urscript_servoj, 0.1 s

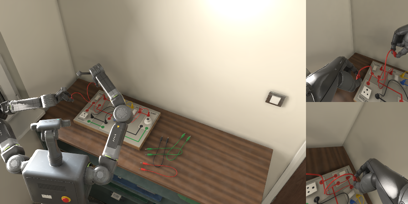R joints 130 15 -93 57 96 -75 29, 653 -44 1100, -2 4 -100, 96 29 -1, 1, tips 11 35 124, 16 57 126, 7 45 65, -10 42 58, -22 41 53. L joints 127 42 -87 117 67 -81 119, 540 93 1060, 33 -48 -81, -86 -51 -5, 1, tips 15 -36 124, 16 -58 125, 7 -45 62, -10 -43 56, -22 -42 51. Torso joints 168. Base. Camera -611 -548 2364, 67 7 -74, 13 -99 2
servoj([2.2646, 0.2551, -1.6212, 0.9988, 1.6814, -1.3103, 0.5027]) # right
rq_move(252) # right
set_thumb([0.011, 0.035, 0.124]) # right
set_index([0.016, 0.057, 0.126]) # right
set_middle([0.007, 0.045, 0.065]) # right
set_ring([-0.010, 0.042, 0.058]) # right
set_little([-0.022, 0.041, 0.053]) # right
servoj([2.2093, 0.7367, -1.5198, 2.0370, 1.1760, -1.4214, 2.0781]) # left
rq_move(253) # left
set_thumb([0.015, -0.036, 0.124]) # left
set_index([0.016, -0.058, 0.125]) # left
set_middle([0.007, -0.045, 0.062]) # left
set_ring([-0.010, -0.043, 0.056]) # left
set_little([-0.022, -0.042, 0.051]) # left
set_torso([0.168])
set_base([0.000, 0.000, 0.0000])

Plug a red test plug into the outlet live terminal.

servoj([2.2437, 0.2519, -1.6440, 1.0318, 1.6557, -1.2552, 0.7251]) # right
rq_move(255) # right
set_thumb([0.013, 0.042, 0.122]) # right
set_index([0.017, 0.049, 0.123]) # right
set_little([-0.021, 0.041, 0.053]) # right
servoj([2.1996, 0.7476, -1.5274, 2.0662, 1.1591, -1.4312, 2.1199]) # left
rq_move(255) # left
set_thumb([0.016, -0.049, 0.119]) # left
set_index([0.018, -0.046, 0.121]) # left
set_torso([0.167])
